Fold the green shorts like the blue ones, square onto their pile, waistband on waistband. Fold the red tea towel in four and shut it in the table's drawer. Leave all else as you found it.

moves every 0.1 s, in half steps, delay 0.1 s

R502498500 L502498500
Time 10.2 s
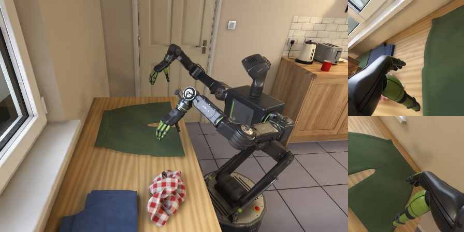C531 R487637591501600500413501451096t515488623i521606624m504606625r487607622l472604602e552635642 L503656473501600500587500549096t515512623i521394624m504394625r487393622l472396602e579631435

E509498
E533494
R504496498 E566487
E599481
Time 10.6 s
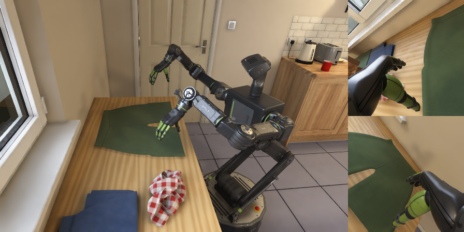C531 R487637591501600500413501451096t515488623i521606624m504606625r487607622l472604602e552635642 L503656473501600500587499549096t515512623i521394624m504394625r487393622l472396602e579631435

E622477
E632475
E624476
E603480
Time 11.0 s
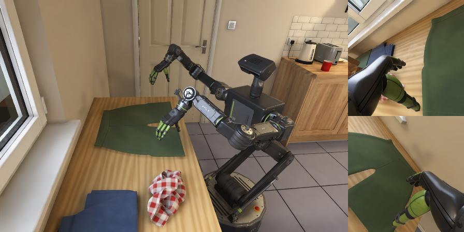C531 R487637591501600500413501451096t515488623i521606624m504606625r487607622l472604602e552635642 L503656473501600500587499549096t515512623i521394624m504394625r487393622l472396602e579631435

E569487
hold
hold
hold
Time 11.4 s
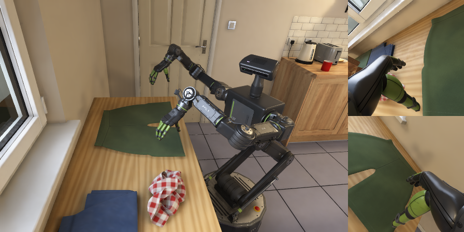C531 R487637591501600500413501451096t515488623i521606624m504606625r487607622l472604602e552635642 L503656473501600500587499549096t515512623i521394624m504394625r487393622l472396602e579631435

hold
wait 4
R503498500
Re494510500 Le499496499
R501498499
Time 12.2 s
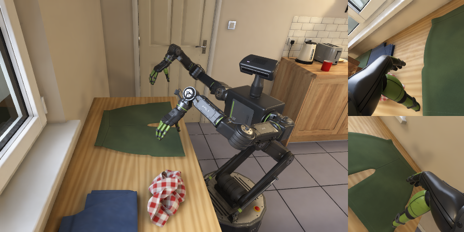C531 R487637591501600500413501451096t515488623i521606624m504606625r487607622l472604602e551636642 L503656473501600500587499549096t515512623i521394624m504394625r487393622l472396602e579631435

Re489514497 Le500490497
Re486520494 L504504499e501490496
R503498500e486520491 Le500484494
Re487520490 Le500486497
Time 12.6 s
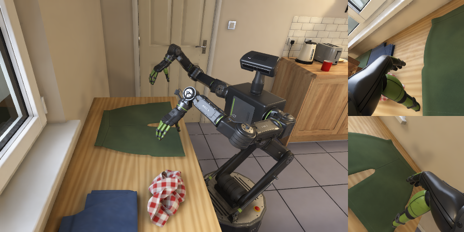C531 R487637591501600500413500451096t515488623i521606624m504606625r487607622l472604602e549639641 L503657473501600500587499549096t515512623i521394624m504394625r487393622l472396602e579628434

Re489518488 Le500486497
R503498497e490516487 Le500486497
Re492514486 Le500480497
Re496512487 Le500482497
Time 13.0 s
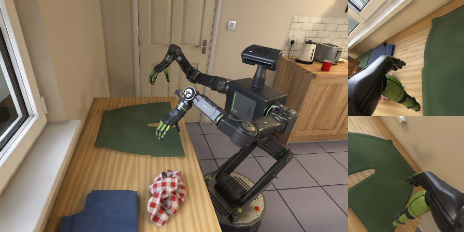C531 R487637591501600500413500451096t515488623i521606624m504606625r487607622l472604602e547642638 L503657473501600500587499549096t515512623i521394624m504394625r487393622l472396602e579625433

Re500508489 Le500482497
Re503506489 Le501482499
Re504502487 Le501482499
Re506500489 Le501480499
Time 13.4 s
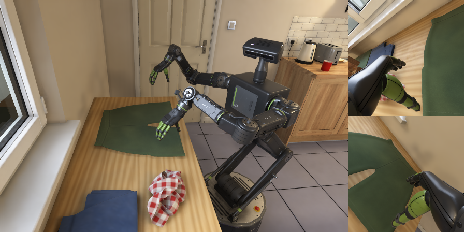C531 R487637591500600500413500451096t515488623i521606624m504606625r487607622l472604602e547643635 L503657473501600500587499549096t515512623i521394624m504394625r487393622l472396602e580620432

Re507498490 L501498499e500480500
Re509498492 Le500484500
Re510496493 Le500484500
Re511494492 L504496499e501484501
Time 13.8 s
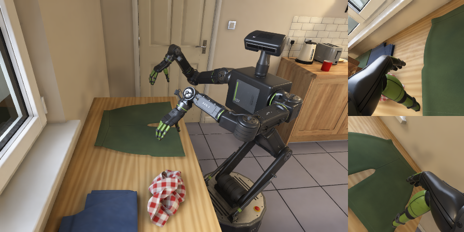C531 R487637591501600500413500451096t515488623i521606624m504606625r487607622l472604602e549643634 L503657473501600500587500549096t515512623i521394624m504394625r487393622l472396602e580616432

Re513492490 Le501482501
R501496499e510492493 L501496499e501484501
Re507494496 Le500490503
hold
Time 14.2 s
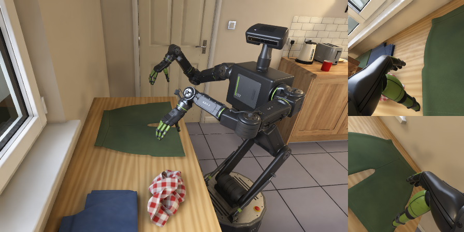C531 R487637591501600500413500451096t515488623i521606624m504606625r487607622l472604602e551641632 L503657473501600500587499549096t515512623i521394624m504394625r487393622l472396602e581613432

Re503496500 L503494500e499494501
hold
R503494500
hold
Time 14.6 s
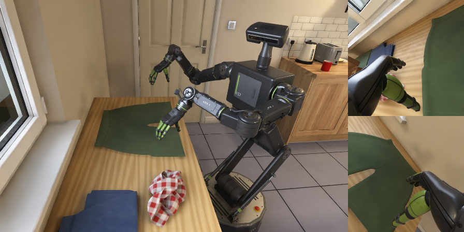C531 R487637591501600500413500451096t515488623i521606624m504606625r487607622l472604602e552641632 L503656473501600500587500549096t515512623i521394624m504394625r487393622l472396602e581613432

hold
L519496488
L534494475
L549494461
L560494453
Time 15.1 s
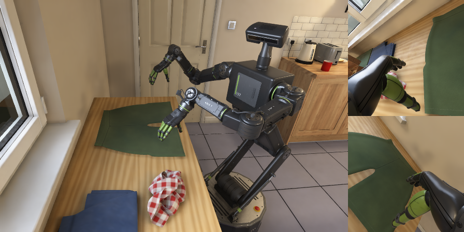C531 R487637591501600500413500451096t515488623i521606624m504606625r487607622l472604602e552641632 L507656469500600500587500549096t515512623i521394624m504394625r487393622l472396602e586613426

L566494450
L566494450e558492447
L563492450
R503498500 L565492449
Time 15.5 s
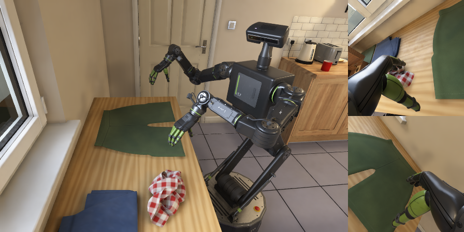C531 R487637591501600500413500451096t515488623i521606624m504606625r487607622l472604602e552641632 L521655458500600500587500549096t515512623i521394624m504394625r487393622l472396602e599612414

L566496450
L565494449
L566492448
L569494448
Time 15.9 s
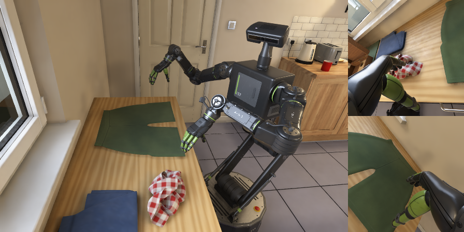C531 R487637591501600500413500451096t515488623i521606624m504606625r487607622l472604602e552641632 L535654447500600500587500549096t515512623i521394624m504394625r487393622l472396602e615612405

L569494448
L568494449e590488475
L565494449e590482481
L565494449
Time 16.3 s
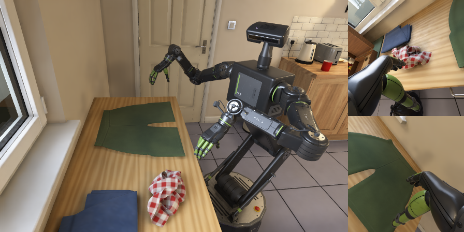C531 R487637591501600500413500451096t515488623i521606624m504606625r487607622l472604602e552641632 L550653436500600500587500549096t515512623i521394624m504394625r487393622l472396602e634610399

L566494450
L562492452
L549494461
L533496474
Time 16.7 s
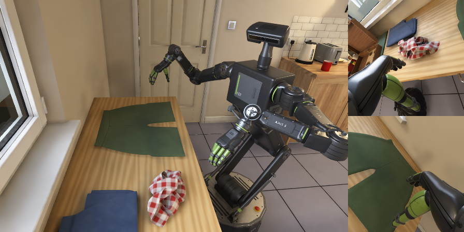C531 R487637591501600500413500451096t515488623i521606624m504606625r487607622l472604602e552641632 L564652425500600500587500549096t515512623i521394624m504394625r487393622l472396602e653608399

L517498486
hold
hold
hold
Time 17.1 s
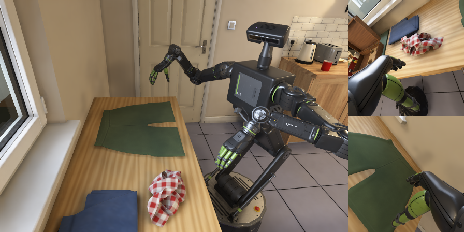C531 R487637591501600500413500451096t515488623i521606624m504606625r487607622l472604602e552641632 L567652423501600500587500549096t515512623i521394624m504394625r487393622l472396602e656608399

B502502494
B506504484
B511507472
B516509462
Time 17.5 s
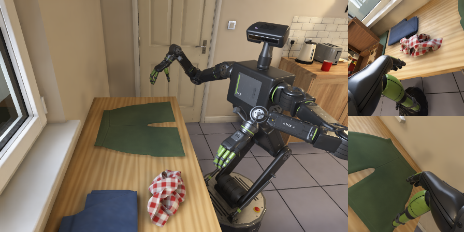C531 R489637594500600500411500454096t515488623i521606624m504606625r487607622l472604602e555641633 L563651424500600500589500546096t515512623i521394624m504394625r487393622l472396602e649608396

B520512452
B524514444
L500500497 B527516436
B529516430
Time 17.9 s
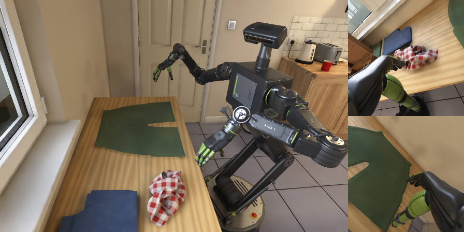C531 R494637605500600500405500468096t515488623i521606624m504606625r487607622l472604602e567641633 L541652425500600500595500532096t515512623i521394624m504394625r487393622l472396602e620608384

B531517426
B532518424
B532518424
B531518425
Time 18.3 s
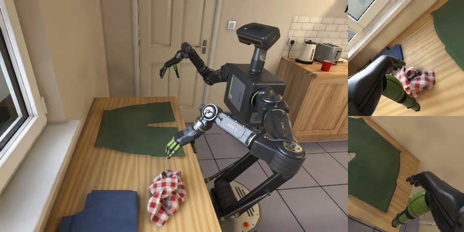C531 R506637620500600500400500491096t515488623i521606624m504606625r487607622l472604602e583641631 L510652435501600500600499509096t515512623i521394624m504394625r487393622l472396602e576608376

B530517427
B529516431
B526515437
B523513445
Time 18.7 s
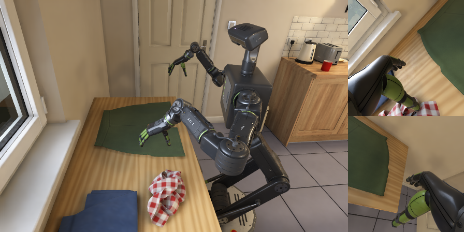C531 R519637632500600500401500513096t515488623i521606624m504606625r487607622l472604602e597641626 L483652450501600500599499487096t515512623i521394624m504394625r487393622l472396602e537608378

B520512452
B515509462
B511507472
B506504484
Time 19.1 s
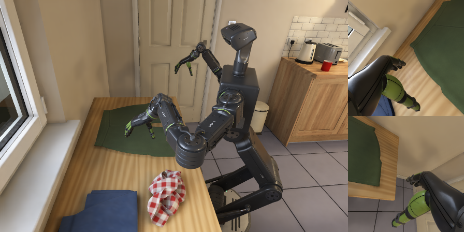C531 R529637638500600500403500526096t515488623i521606624m504606625r487607622l472604602e605641622 L468652462501600500596499474096t515512623i521394624m504394625r487393622l472396602e515608383

hold
hold
hold
hold
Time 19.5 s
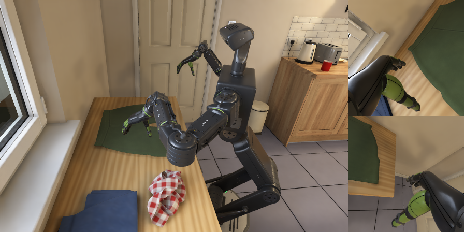C531 R531637639500600499404500528096t515488623i521606624m504606625r487607622l472604602e606641621 L467652464500600500596500472096t515512623i521394624m504394625r487393622l472396602e513608384

hold
hold
hold
hold
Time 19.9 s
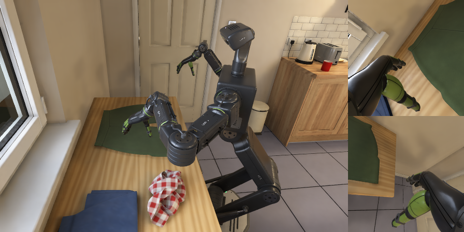C531 R531637639500600499404500528096t515488623i521606624m504606625r487607622l472604602e606641621 L467652464500600500596499472096t515512623i521394624m504394625r487393622l472396602e513608384

E498504
E490523
E478550
E469571
E469572
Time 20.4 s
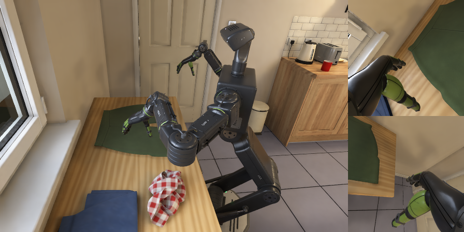C531 R531637639500600500404500528096t515488623i521606624m504606625r487607622l472604602e606641621 L467652464500600500596499472096t515512623i521394624m504394625r487393622l472396602e513608384

E478551
hold
hold
hold
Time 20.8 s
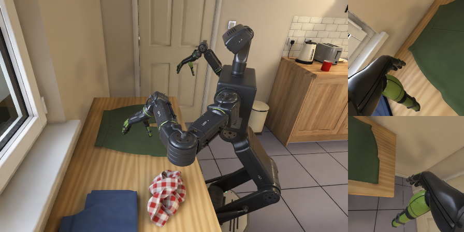C531 R531637639500600500404500528096t515488623i521606624m504606625r487607622l472604602e606641621 L467652464500600500596499472096t515512623i521394624m504394625r487393622l472396602e513608384

hold
hold
hold
R491504477500494500500t500501500r500499500e508496501 L494502501500502500500t500499500r500501500
R479510454500486500500r500498500l500499501e515486504 L486504504500506500500r500502500l500501501
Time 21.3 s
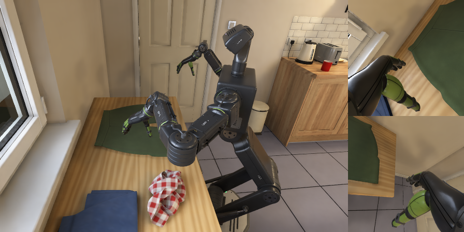C531 R530637637500600500403500526096t515488623i521606624m504606625r487606622l472604602e606640621 L466652464500600499596499472096t515512623i521394624m504394625r487393622l472396602e513608384

R470516431500480500500t500508502i500496501m500498500e509486505 L479508509500510500500t500492502i500504501m500502500r500502500
R462520414500476500500t500502501i500497501m500496500r500497500l500498501e494496503 L475510512500512500500t500498501i500503501m500504500r500503500l500502501
R457522409500474500500r500498500 L471510512500512500500
R457520409500474502500t500499500i500498500m500496500r500497500l500498501 L471510510502510502500t499500500i500502500m500503500r500503500l500502501
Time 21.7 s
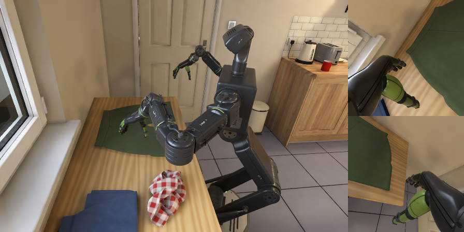C531 R522642620501600500400501509096t515492624i521603625m504603625r488603622l472602603e606638623 L461654467501600499593499464096t515508624i521397625m504397625r488397622l472398603e510609386

R459520411498476502500t500501500m500498500 L473510512502510502500t500499500m500502500
R462520412498476500500t500502500i500498500m500499500r500497500 L475508510500512500500t500498500i500502500m500501500r500503500
R462520412500474500500t500509502i500496501m500498500l500498501e452504505 L475510512500512500500t500492502i500503501m500502500r500502500l500502501
R459520411500474502500t500503500i500497500m500497500r500497500l500501500e439522494 L473510512500512502500t500497500i500503500m500504500r500503500l500499500
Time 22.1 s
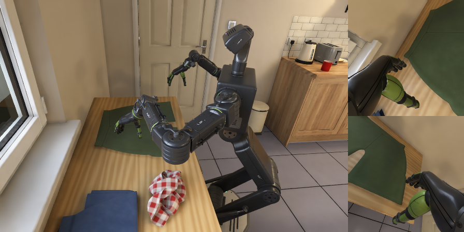C531 R514647601501600500401501490091t515494625i521600625m504601625r488600622l472601604e598637624 L455657470501600500590499456091t515506625i521400625m504399625r488400622l472399604e508610389

R457520407498474502500t500510502i500494501m500497500l500498501 L471510512500512502500t500490502i500506501m500503500l500502501
R459520409498474502500t500500499i500499499m500497500r500497500l500501500 L473510512500512500500t500500499i500502499m500503500r500503500l500499500
R459522407498474502500t500509501i500496501m500496500l500496502 L473510512500512500500t500492501i500504501m500504500l500504502
R459522409500474502500t500498498i500500499r500497500l501500500 L473510512502512502500t500502498i500500499r500503500l501500500
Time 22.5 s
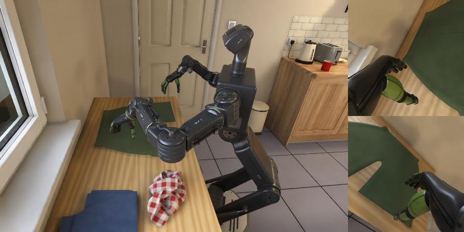C531 R504652580501600500405500470080t515501625i521595626m504597625r488597622l472600605e582644620 L448660472501600499585499447080t515499625i521405626m504403625r488403622l472400605e504612392

R461520411500474500500t500507500i500495500m500496500l501496502 L473510512502510502500t500493500i500505500m500504500l501504502
R465522408498474500500t500497499i500499499r500497500l500499501 L473508512500510500500t500502499i500501499r500503500l500501500
R481522410498472502500t500508500i500496500m500496500l500496502 L474510514500512500500t500492500i500505500m500504500l500504502
R504520411500470502500t500498499i500501500m500499500r500497500l500496502 L472512516500514502500t500503499i500499500m500501500r500503500l500504502
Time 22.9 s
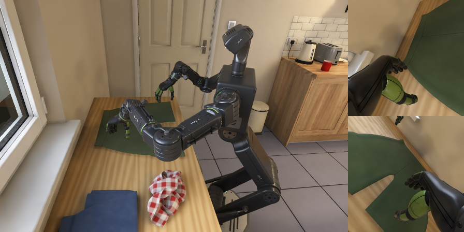C531 R496657560501600500413501451073t515504625i521592625m504593625r488594622l472596607e567650612 L442662475501600500580500440073t515496625i521409625m504407625r488406621l473405607e501613396

R520522408500468502500t500504500i500497500m500499500 L470514516500514502500t500496500i500503500m500502500
R525522408498468500500t500498500i500499500r500497500l500497501 L470514518500512502500t500502500i500501500r500504500l500503501
R529524407498468500500t500505500i500497500m500498500e472530457 L470514518500512500500t500495500i500504500m500502500
R529522407500468500500t500500499i500498500m500496500r500496500l500497501e471528454 L468516519500514500500t500499500i500502500m500504500r500504500l500503501e480504529
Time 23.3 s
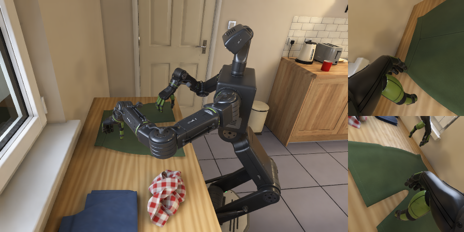C531 R501663540500600500427500431069t515506625i521589625m504591625r488591622l472592608e560655604 L435666479500600500574500432069t515494625i521411625m504409625r488410621l473408608e497616401

R529524405500466500500t500509500i500495500m500497500e469524452 L466516519500514502500t500490500i500505500m500503500
R529524403498464500500t499500500i500497500m500496500r500496500l500497501 L466514519500514502500t500499500i500502500m500504500r500503500l500503501
R529524405498466500500t500509500i500496500 L470516518500514500500t500492499i500505500
R529522407500468500500t500499500i500498500m500496500r500497500l500496500 L468514519500514500500t500502500i500501500m500504500r500503500l500503500
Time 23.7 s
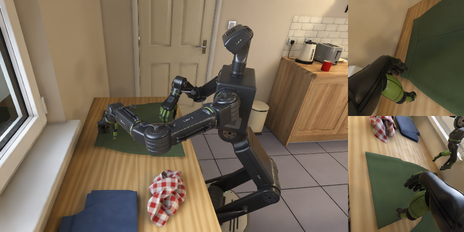C531 R507668518500600500448500414060t515511625i521585625m504587625r488587622l472589609e553660593 L427670483500600500565500424059t515488625i521415625m504414625r488413621l473411609e493617409

R530522409500468500500t500505500i500497500m500499500 L468514519500514502500t500495500i500504500m500502500
R530522409498468500500t500498500m500496500r500496500l500497500 L470514518500512502500t500502500i500501500m500503500r500504500l500503500
R530522409498468500500t500505500i500497500m500499500 L470514518500512500500t500496500i500502500m499500500
R529522407500468500500t500499500m500496500r500496500l500497500 L468514519500514500500t500501500i500502500m500504500r500504500l500503500
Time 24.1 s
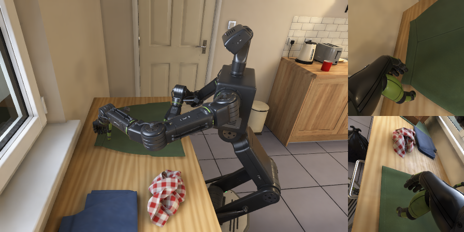C531 R513674497500600500471500404054t515514625i521582625m504584625r488583622l472585609e546663580 L419674487500600500557500418054t515487625i521418625m504417625r488417621l473415609e489620418

R528522409500468500500t500508499i500496500m500498500 L468514519500514502500t500493499i500504500m500502500
R526522414498468500500t500499500i500498500m500496500r500498500l500498500 L470514518500512502500t500500499i500502500m500504500r500502500l500502500
R524516428498474500500t500505500i500497500m500499500l500499500 L476510515500510500500t500493500i500504500m500502500
R519510449498482502500t500497500i501500500m500498500 L486508512500508500500t500503500i501500500l500501500
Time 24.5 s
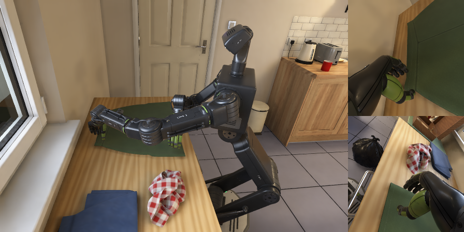C531 R519679479501600501493501400048t515517624i521579625m504580625r488581622l472582609e541663566 L412678490501600500549500413048t515483624i521421626m504420625r488419621l473417609e486622430

R511504474 L493502507i500499500
R503500495498498500500i500501500
R502498502t500498500 Lt500502500
hold
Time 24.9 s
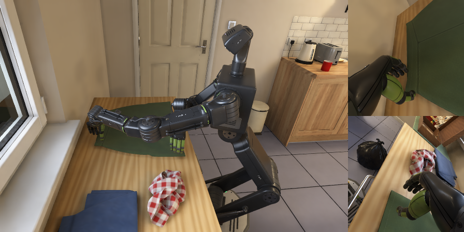C531 R520679475500600500497500400049t515515624i521579625m504579625r488580622l472582609e540663563 L411678491500600501548500412050t515485624i521421625m504420625r488419621l473418609e485623432

hold
hold
L504494501
R505496503 L506494501
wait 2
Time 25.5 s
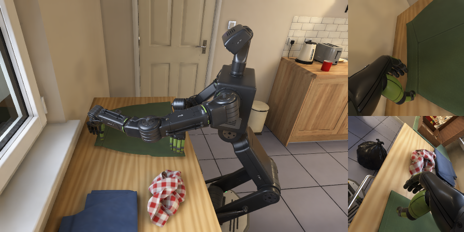C531 R520679476500600500497500400050t515514624i521579625m504579625r488580622l472582609e540664563 L411678491500600501548500412050t515486624i521420625m504420625r488419621l473418609e485623431

hold
R501504504 L503502504500502500500
R501508508500498500500 L501508506500504500500
R502512512500496500500 L497514508498508500500
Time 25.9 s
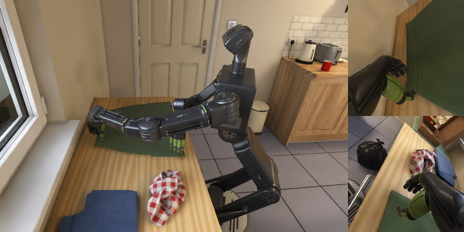C531 R520680476500600500498500400050t515514624i521579625m504579625r488580622l472582609e541664564 L411679491500600501546500411050t515486624i521420625m504420625r488419621l473418609e485623433

R502516514500496500500 L497518510498510500500
R500518514500496500500 L497522510500508502500
R500520512 L499522508500506502500
R501522506 L503524504500504500500
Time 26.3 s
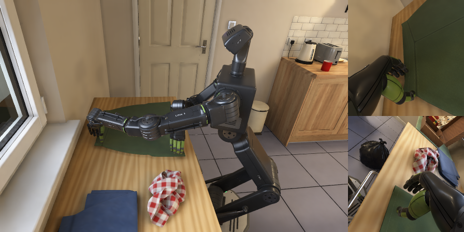C531 R519684479500600500501500400050t515514624i521579625m504579625r488580622l472582609e543665567 L410684493500600500541500409050t515486624i521420625m504420625r488419621l473418609e485625439

R502522502 L503522504
R502518502 L502518502
R502512502 L504510501
R502506502 L504504499
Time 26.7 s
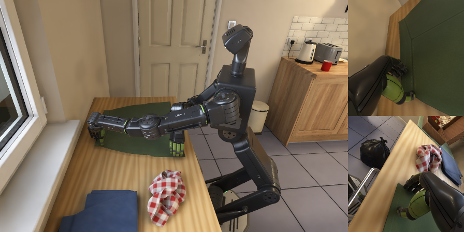C531 R519688479500600500501500400050t515514624i521579625m504579625r488580622l472582609e544666568 L410689494500600500540500408050t515486624i521421625m504421625r488419621l473418609e485627442

hold
hold
Rt500506500i500497500m500499500r500493500l500494500e506506497 L502502502t500494500i500503500m500501500r500506500l500506500
R503504506t501517498i500491499m500496499 L503502504t501482498i500509499m500505499
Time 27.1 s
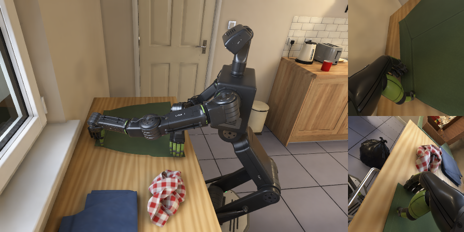C531 R519688479500600500501500400049t515514624i521579625m504579625r488579622l472581609e545666567 L410689494500600501540501408049t515485624i521421625m504421625r488421622l473419609e485627443

Rt503531492i500484497m500492498 L503502504t502468492i500516497m500509498r500506500
R501504506t505541485i500478494m500487497r500497500l500496500 Lt504460485i500523494m500513497r500505500l500504500
R501504506t504531488i500482495m500488498r500495500l500494500 L500500502t503472489m500511498r500506500l500506500
Rt501511497i500491498r500493500l500493500 L501498504t501491498i500509499m500508500r500508500l500508500
